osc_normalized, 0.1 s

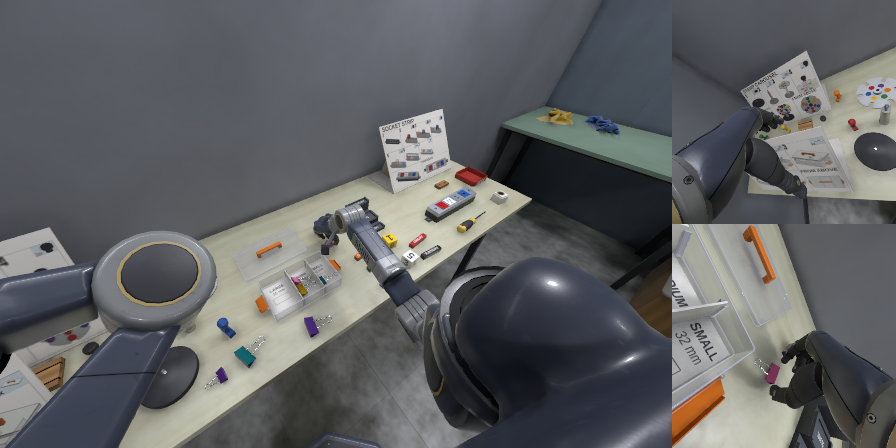R 618 -375 28, 13 -32 -94, 93 37 0, 24, tips 15 20 124, 15 74 126, 6 43 74, -10 40 66, -21 39 60. L 433 319 374, 0 1 -100, -94 -34 0, 96, tips 15 12 123, 21 -106 124, 4 -106 125, -13 -107 122, -28 -104 102. Base. Camera 102 -48 669, 60 -42 -68, -57 -82 0

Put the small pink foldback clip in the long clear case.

[-0.001, -0.001, -0.025, 0.000, 0.000, 0.000, 0.59, 0.000, 0.032, 0.000, 0.001, -0.037, 0.000, 0.000, 0.000, 0.000, 0.000, 0.000, 0.000, 0.000, 0.000, 0.000, 0.000, 0.000, 0.000, 0.000, 0.000, 0.000, -1.00, 0.000, 0.000, 0.000, 0.000, 0.000, 0.000, 0.000, 0.000, 0.000, 0.000, 0.000, 0.000, 0.000, 0.000, 0.000, 0.000, 0.000, 0.000]
